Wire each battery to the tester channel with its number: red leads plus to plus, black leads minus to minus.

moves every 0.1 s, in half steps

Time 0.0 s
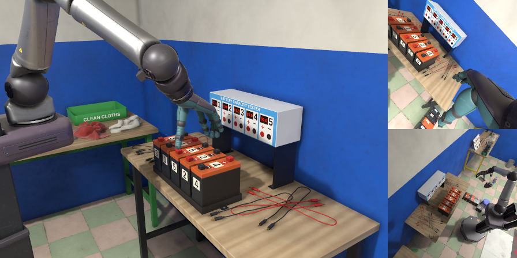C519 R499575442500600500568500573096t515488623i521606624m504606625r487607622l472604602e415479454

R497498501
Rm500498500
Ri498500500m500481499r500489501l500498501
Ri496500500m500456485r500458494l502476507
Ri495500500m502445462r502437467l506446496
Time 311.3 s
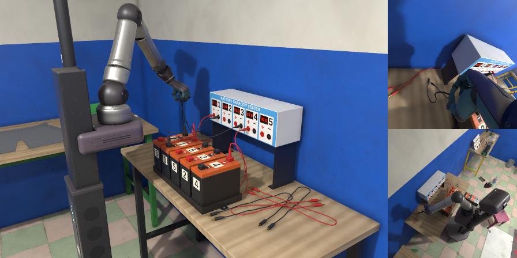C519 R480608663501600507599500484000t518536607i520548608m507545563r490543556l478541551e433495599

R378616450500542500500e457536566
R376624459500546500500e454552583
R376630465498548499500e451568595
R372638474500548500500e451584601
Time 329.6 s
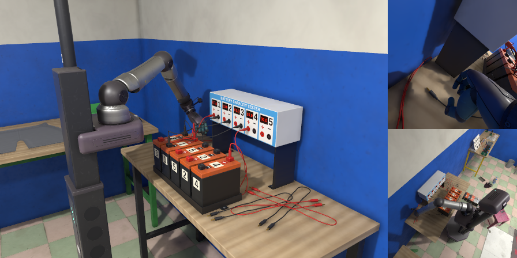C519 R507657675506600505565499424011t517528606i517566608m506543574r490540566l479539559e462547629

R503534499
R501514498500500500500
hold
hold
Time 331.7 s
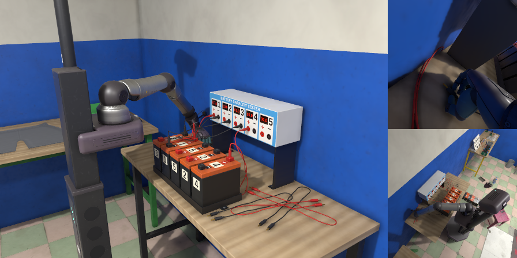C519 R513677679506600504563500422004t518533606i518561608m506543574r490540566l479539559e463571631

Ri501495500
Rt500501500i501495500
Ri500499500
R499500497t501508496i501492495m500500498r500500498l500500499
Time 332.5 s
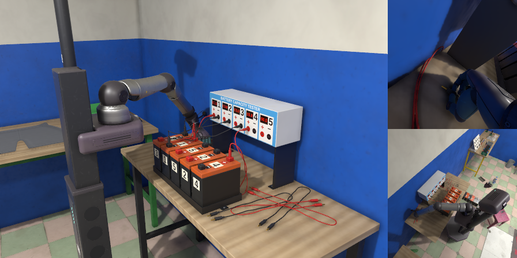C519 R513677679506600504563500422000t518536604i519556607m506543571r490540563l479539556e463572631

Rm500500497l500500498
Rm500500497r500500497l500500498
Ri505478484m500500497l500500498
Rm500500497r500500497l500501498
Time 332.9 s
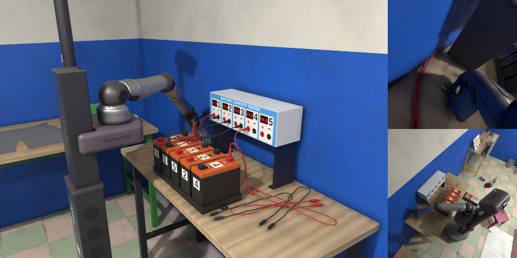C519 R513677679506600504563500422000t517536605i519556607m506543567r490540559l479540553e463572631

hold
Rm500501497r500501498l500501498
hold
hold
Rm500501499r499501499l500501499
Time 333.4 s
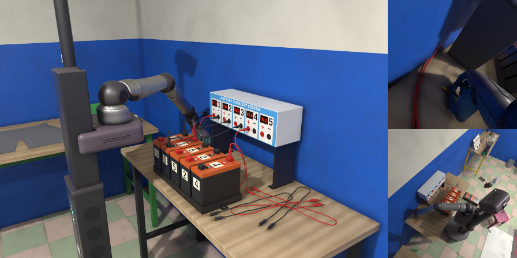C519 R513677679506600504563500422000t517536605i519556607m506545563r490541557l478541551e463572631

R499496497
R499486497
R500464496r500502499
R500434496500498500500
R500402496498490499500
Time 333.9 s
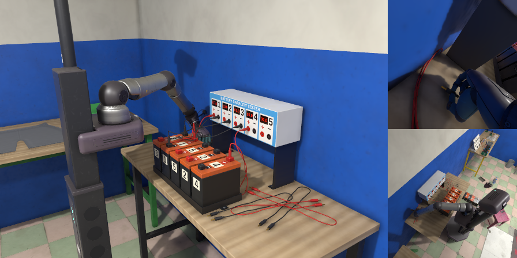C519 R513673679506600504563500422000t517536605i519556608m506545563r490543556l478542551e464568631

R500376496496474500500
R500358496491458501500e492362477
R498348495484446502500e483360473
R497346492480440500500
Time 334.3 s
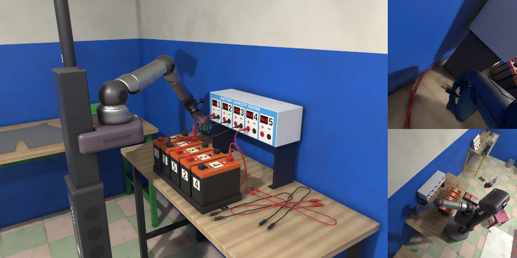C519 R513653679505600502576497435000t517536605i519556608m506545563r490543556l478542550e463548628

R495350491476438501500
R494354489475436498500
R493358486474434495500
R492362483473432493500
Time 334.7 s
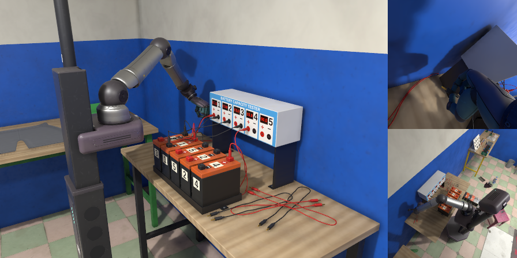C519 R512630677507599491593490465000t517536605i519556608m506545563r490543556l478542550e460528621

R488366482473432491500e460394442
R486370481474430489500
R483374478474430485500
R482378475475430483500
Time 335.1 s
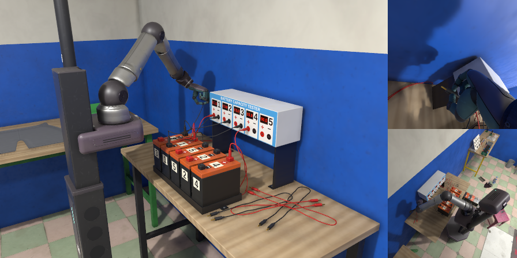C519 R511610675518597482598482504000t517536605i519556608m506545563r490543556l478542550e454512611

R481382473475430481500
R480386470478428480500
R479390467479428478500
R476396464482428477500
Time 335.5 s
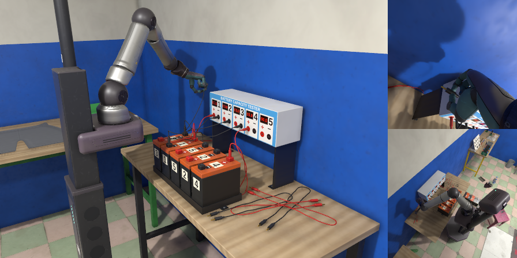C519 R509592671536591480587475542000t517536605i519556608m506545563r490543556l478542550e447498597

R475400461482428475500
R476406459485428474500
R476412459487428475500
R477420458489430476500
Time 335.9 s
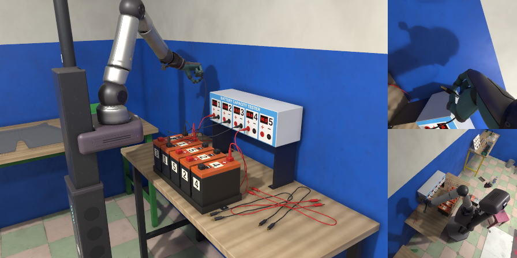C519 R506576665554584491560469574000t517536605i519556608m506545563r490543556l478542550e438488581

R476430459490436476500
R477442462492442477500
R482454466495452481500
R485464470496460483500
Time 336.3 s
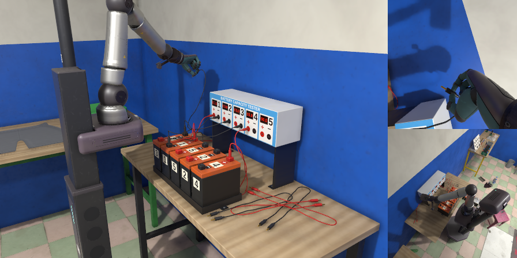C519 R504566661565576507529467590000t517536605i519556608m506545563r490543556l478542550e430484567

R488472473497468488500
R490478476496472490500
R491482481498476490500t505522486i505478483
R493482482499480491500
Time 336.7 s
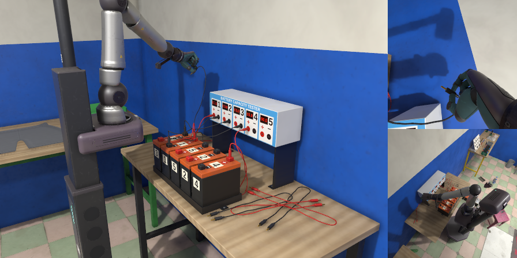C519 R502562658568572516513467593000t517536605i519556608m506545563r490543556l478542550e426483561

R494484484499482491500
R494486484499482493500
R494486484499482493500
R494486484499480491500
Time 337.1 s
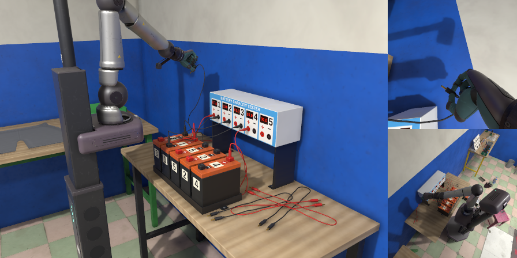C519 R501560656569569523501467595000t518536605i519555607m506545563r490543556l478542550e424482558

R493486482499480491500
R491484481500476489500
R489484476500472489500
R486482470502464486500
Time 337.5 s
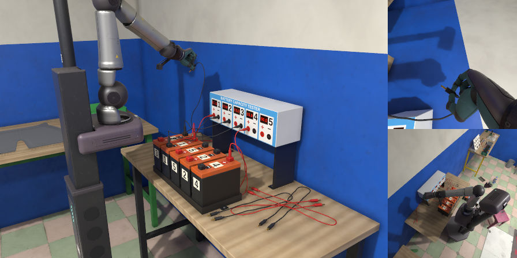C519 R501557654570564531488467594000t518536605i519555607m506545563r490543556l478542550e421482557

R483480463501454481500
R478482454501446477500
R477486447502440475500
R477492442505438474500
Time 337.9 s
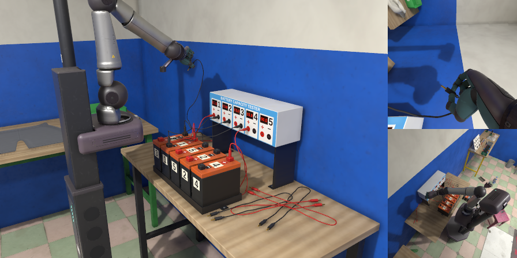C519 R498554649567557547465469588000t519536605i519555607m506545563r490543556l478542550e418482556

R476498440507436473500
R478504439510438472500
R481510442512444472500
R484514450510452476500
